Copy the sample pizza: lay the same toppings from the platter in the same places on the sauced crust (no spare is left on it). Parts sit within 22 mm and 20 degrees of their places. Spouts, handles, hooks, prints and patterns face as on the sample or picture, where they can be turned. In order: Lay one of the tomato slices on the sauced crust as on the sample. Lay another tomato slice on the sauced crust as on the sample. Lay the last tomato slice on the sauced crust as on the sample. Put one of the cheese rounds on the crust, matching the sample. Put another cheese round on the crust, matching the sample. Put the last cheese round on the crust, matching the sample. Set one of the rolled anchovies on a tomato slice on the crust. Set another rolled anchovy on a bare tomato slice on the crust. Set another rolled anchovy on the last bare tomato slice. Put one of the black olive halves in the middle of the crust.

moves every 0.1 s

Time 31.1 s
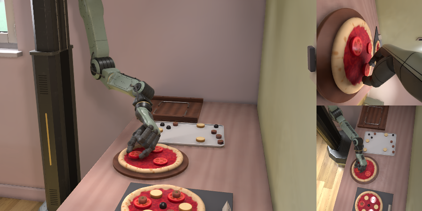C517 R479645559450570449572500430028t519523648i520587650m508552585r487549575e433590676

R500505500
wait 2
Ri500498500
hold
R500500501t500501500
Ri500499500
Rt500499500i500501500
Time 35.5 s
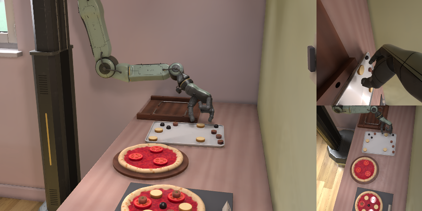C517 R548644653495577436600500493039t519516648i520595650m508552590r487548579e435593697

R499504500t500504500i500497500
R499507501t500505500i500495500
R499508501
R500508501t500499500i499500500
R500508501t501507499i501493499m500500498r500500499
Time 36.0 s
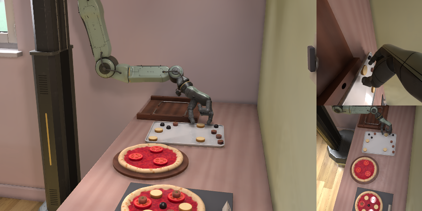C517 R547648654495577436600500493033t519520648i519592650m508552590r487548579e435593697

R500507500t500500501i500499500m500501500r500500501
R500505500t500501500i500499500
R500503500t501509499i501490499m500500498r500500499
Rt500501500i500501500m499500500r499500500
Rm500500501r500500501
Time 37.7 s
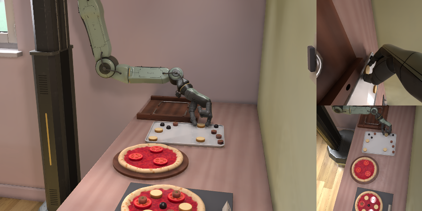C517 R547650654495577436600500493019t519530649i520584650m508553589r486548580e435593697

R500490499m500500497r500500497
R498483497500498500500t500503500m500500497r500501497
R494479494500496500500i500497500
R486478485500493500500
R478479475500491500500
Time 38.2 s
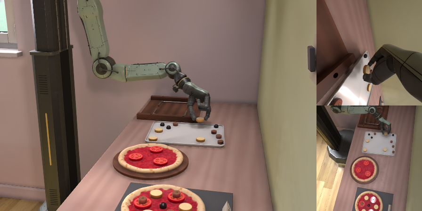C517 R546642652498577436600500497018t520531649i520584650m508553585r486549575e430594697

R471484467500491500500
R467489463500491500500
R467493463499491500500
R468496464499491500500
R469498464499491500500
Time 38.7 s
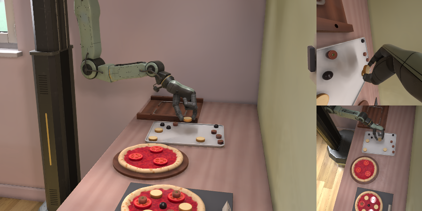C517 R528635631511577437598500517018t520531649i520583650m508553585r486549575e417595699

R469499464499491500500
R469500464500491501500
R469501465500491501500
R469500464500491501500
R468500463500491501500
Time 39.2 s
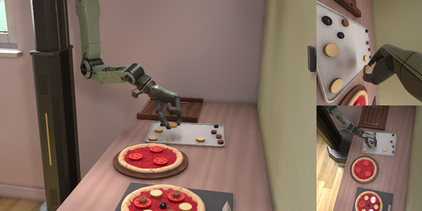C517 R511635611523577440594500535018t520531649i520583650m508553585r486549575e417595697

R467500462499491501500
R466501461499491501500
R466503461500491501500
R466504460500490501500
R467505461500490501500
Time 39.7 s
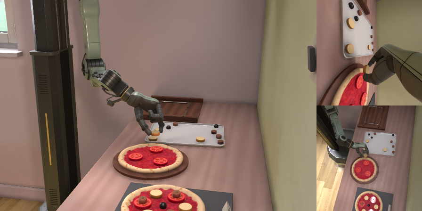C517 R492636589534576445585500552018t520531649i520583650m508553585r486549575e421593683

R470507464500491501500
R475508470500491501500
R481507479500493501500
R488505487501495501500
R495503494
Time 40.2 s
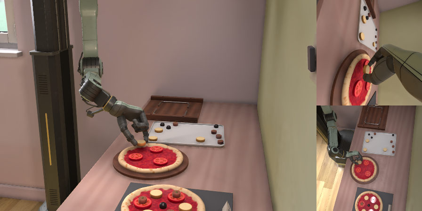C517 R481639576542576451577499564018t520531649i520583650m508553585r486549575e421589665

R498501497500499501500
hold
R500500500
hold
hold
R500505500
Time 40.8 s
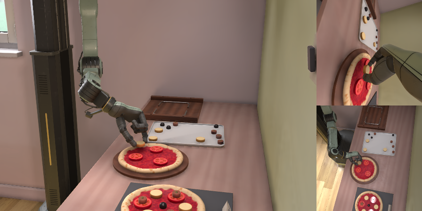C517 R480640575542577452576500565018t520531649i520583650m508553585r486549575e421588664

R500510501
R500511501
R500510501
R500508500
R500505500
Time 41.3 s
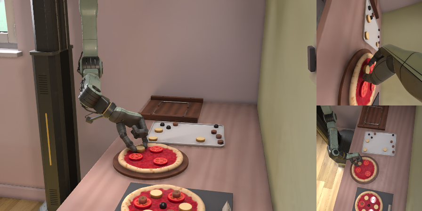C517 R480646575542577452576500565018t520531649i520583650m508553585r486549575e421588663

R500502500
hold
hold
Rt499502500i500498500
R499500501t500501500i500499500
R500500500t500499500i500501500
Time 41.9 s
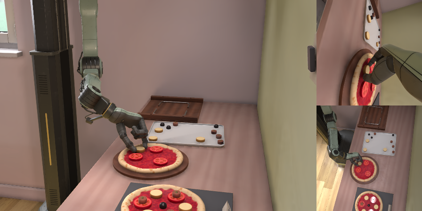C517 R480646575542577452576500565018t519531649i520584650m508553585r486549575e421588664

hold
R500498500t500499500i500501500
R500497500t501499500i500501500
R500496500t501497500i500503500
R500494500t500492500i499506500m500500501r500500501
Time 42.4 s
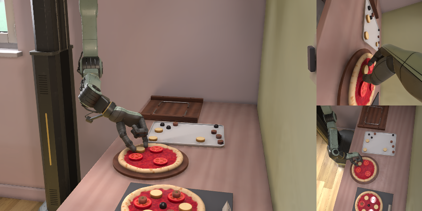C517 R480644575542577452576500565022t520528649i520587650m508553585r486549575e421588663

R501490503500499500500m500500502r500499503
R502486507500497500500i500502500m500500504
R505485518500496501500t500499500r500499503
R508486529500495501500i500499500
R511489539501494500500
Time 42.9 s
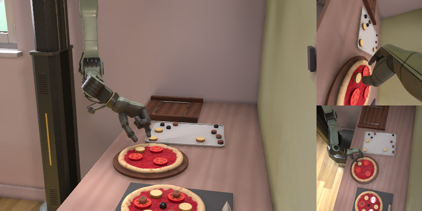C517 R483637585544577454571501570030t519523649i520590650m508553589r486548579e421590669

R513492544501493500500
R514495546501493500500
R514498546501493500500
R514501546501493500500
R514503546501493500500
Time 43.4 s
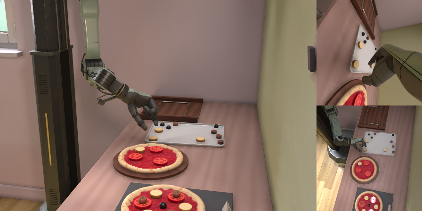C517 R489635608548578461563501578029t519523649i520590650m508553589r486548579e420594686

R514506546501493500500
R513508545501494500500
R512511542501494500500
R511514537501493500500
R508514528501494500500
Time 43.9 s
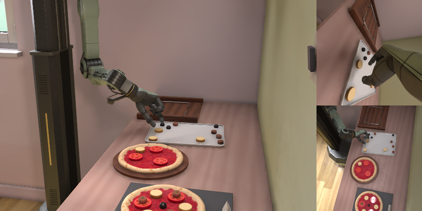C517 R497641634552579468552501585029t519523649i520590650m508553589r486548579e416595699

R505512518501496500500
R502508509500497500500
R501503504
hold
R500500500
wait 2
